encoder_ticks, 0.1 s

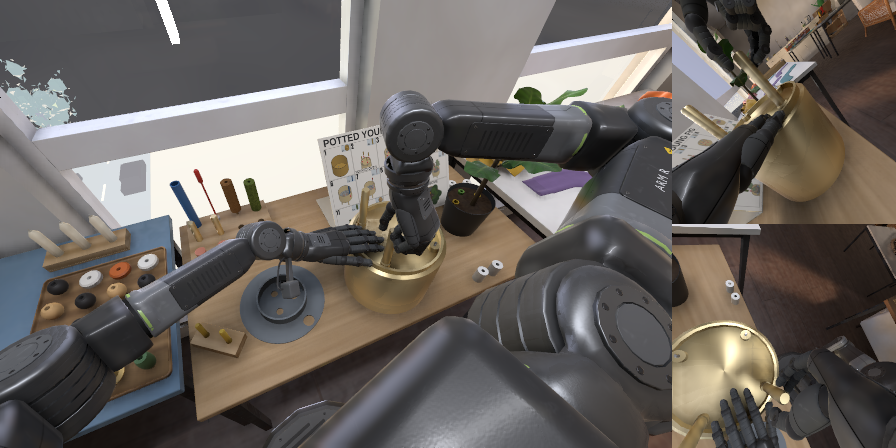R joints 109 86 -102 138 102 -102 -142, 254 -341 277, 41 11 -90, -87 -24 -43, 27, tips 15 26 124, 24 68 125, 6 68 125, -10 41 66, -21 39 59. L joints 66 -9 -93 67 105 -38 -51, 325 -283 126, -8 -28 -96, 28 91 -29, 30, tips 56 -104 74, 27 -143 97, 4 -154 101, -17 -145 98, -40 -122 85. Torso joints 315. Base. Head -38 48. Camera 64 -50 683, 51 -41 -76, -62 -79 1
3284,3024,886,3617,3205,890,428,27,15,26,124,24,68,125,6,68,125,-10,41,66,-21,39,59,2797,1946,990,2809,3244,1620,1468,30,56,-104,74,27,-143,97,4,-154,101,-17,-145,98,-40,-122,85,315,0,0,2048,1616,2594

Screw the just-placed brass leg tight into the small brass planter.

3272,3025,901,3630,3169,864,222,27,15,26,124,24,68,125,6,68,125,-10,41,66,-21,39,60,2807,1933,971,2792,3234,1607,1490,15,55,-104,74,27,-140,100,5,-141,114,-17,-142,100,-40,-121,87,315,0,0,2048,1616,2594
